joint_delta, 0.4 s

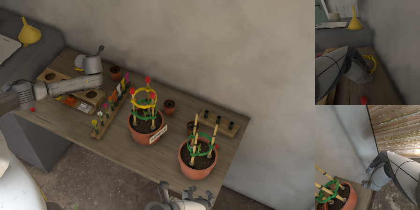R joints 3 53 -42 142 -21 -90 144, 508 -331 993, 72 33 -61, 39 -92 -3, 16, tips 15 28 134, 16 73 136, 7 47 80, -11 44 71. L joints 33 35 -37 58 2 -77 150, 726 520 811, 53 19 -83, 35 -94 0, 6, tips 16 -33 134, 17 -62 136, 7 -47 75, -11 -44 66. Torso joints 782. Base. Camera 91 -530 2041, 44 41 -80, 69 -73 0

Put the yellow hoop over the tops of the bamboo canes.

R501499500498501501500499t500500500i500500500m500500500r500500500 L455562532750513392419494t501483495i503518493m500500495r500499495 B500500500
